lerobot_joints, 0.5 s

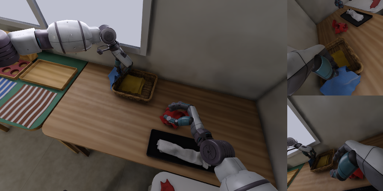R joints 107 77 -96 118 105 -11 42, 676 -217 200, 3 86 -52, 100 -3 0, 37, tips 21 29 153, 30 87 154, 6 86 154. L joints 113 38 -90 76 103 -64 -40, 839 159 119, -6 18 -98, -27 94 19, 0, tips 20 -44 154, 30 -62 155, 6 -61 154. Torso joints 408. Base. Camera 319 -219 777, 54 22 -81, 46 -88 7
{"right_j1.pos": 107.1, "right_j2.pos": 77.5, "right_j3.pos": -95.9, "right_j4.pos": 117.6, "right_j5.pos": 105.1, "right_j6.pos": -11.0, "right_j7.pos": 42.3, "right_grip.pos": 31, "right_thumb_x.pos": 21.5, "right_thumb_y.pos": 29.3, "right_thumb_z.pos": 152.8, "right_index_x.pos": 29.9, "right_index_y.pos": 87.1, "right_index_z.pos": 154.1, "right_middle_x.pos": 5.5, "right_middle_y.pos": 86.5, "right_middle_z.pos": 154.3, "left_j1.pos": 113.0, "left_j2.pos": 38.2, "left_j3.pos": -90.2, "left_j4.pos": 76.3, "left_j5.pos": 102.8, "left_j6.pos": -64.1, "left_j7.pos": -40.3, "left_grip.pos": 0, "left_thumb_x.pos": 19.9, "left_thumb_y.pos": -44.4, "left_thumb_z.pos": 153.9, "left_index_x.pos": 29.5, "left_index_y.pos": -62.0, "left_index_z.pos": 154.5, "left_middle_x.pos": 5.6, "left_middle_y.pos": -60.6, "left_middle_z.pos": 153.8, "t1.pos": 407.6, "forward.pos": 0.0, "left.pos": 0.0, "turn_left.pos": 0.0}

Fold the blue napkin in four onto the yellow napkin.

{"right_j1.pos": 107.0, "right_j2.pos": 77.5, "right_j3.pos": -95.8, "right_j4.pos": 117.5, "right_j5.pos": 105.3, "right_j6.pos": -11.0, "right_j7.pos": 42.0, "right_grip.pos": 31, "right_thumb_x.pos": 21.6, "right_thumb_y.pos": 29.0, "right_thumb_z.pos": 152.8, "right_index_x.pos": 29.8, "right_index_y.pos": 87.2, "right_index_z.pos": 154.1, "right_middle_x.pos": 5.6, "right_middle_y.pos": 86.5, "right_middle_z.pos": 154.3, "left_j1.pos": 113.1, "left_j2.pos": 37.2, "left_j3.pos": -90.7, "left_j4.pos": 76.1, "left_j5.pos": 101.8, "left_j6.pos": -64.4, "left_j7.pos": -39.9, "left_grip.pos": 0, "left_thumb_x.pos": 22.6, "left_thumb_y.pos": -63.3, "left_thumb_z.pos": 147.9, "left_index_x.pos": 29.0, "left_index_y.pos": -52.4, "left_index_z.pos": 150.7, "left_middle_x.pos": 6.1, "left_middle_y.pos": -56.6, "left_middle_z.pos": 151.6, "t1.pos": 407.6, "forward.pos": 0.1, "left.pos": 0.0, "turn_left.pos": 0.0}
